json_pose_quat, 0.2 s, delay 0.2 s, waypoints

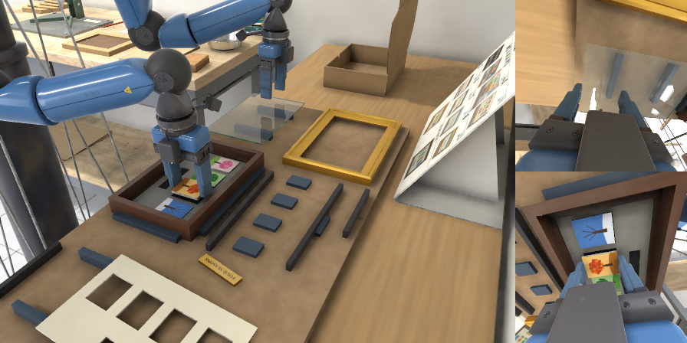R 452 -31 48, 4 5 -100, -100 1 -4, 59. L 421 390 78, 0 -8 -100, 0 -100 8, 69. Base. Camera 885 -563 515, -40 74 -55, 88 47 -2
{"right": {"position": [0.452, -0.031, 0.048], "rotation": [0.030, -0.705, 0.708, 0.005], "gripper": 0.059}, "left": {"position": [0.421, 0.390, 0.078], "rotation": [0.038, 0.999, -0.002, 0.001], "gripper": 0.069}, "base": [0.000, 0.000, 0.000]}

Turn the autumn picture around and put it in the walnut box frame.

{"right": {"position": [0.453, -0.032, 0.046], "rotation": [0.031, -0.708, 0.706, 0.004], "gripper": 0.051}, "left": {"position": [0.421, 0.390, 0.079]}, "base": [0.001, 0.000, 0.000]}
